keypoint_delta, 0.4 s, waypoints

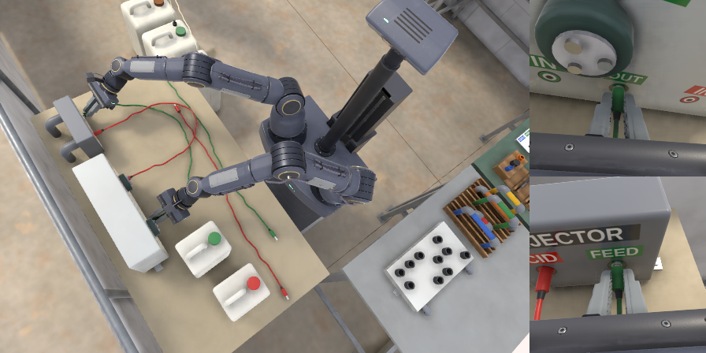R -483 1169 641, -64 60 -47, -59 1 81, 13. L -202 1170 243, -69 64 -35, -57 -18 80, 13. Base. Camera 1238, 14 93 33, 99 -15 0

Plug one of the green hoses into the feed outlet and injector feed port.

R486501489487492508503491487 L486500490504497485489493506 B500500500
